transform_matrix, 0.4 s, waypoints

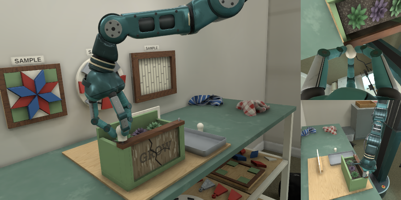R 416 425 179, -20 -18 -96, -72 -64 27, 24, tips 0 -21 152, 17 10 152, -17 10 152. Base. Camera -13 751 361, 68 -70 -21, -72 -69 -7
matrix: 0.668 -0.716 -0.203 0.416 -0.744 -0.643 -0.183 0.425 0.001 0.273 -0.962 0.179; gripper: 0.024; thumb: 0.000 -0.021 0.152; index: 0.017 0.010 0.152; middle: -0.017 0.010 0.152
base: 0.000 0.000 0.000

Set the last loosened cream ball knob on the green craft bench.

matrix: 0.571 -0.790 -0.224 0.415 -0.821 -0.549 -0.157 0.410 0.002 0.274 -0.962 0.207; gripper: 0.008; thumb: 0.000 -0.015 0.150; index: 0.007 0.006 0.148; middle: -0.009 0.007 0.149
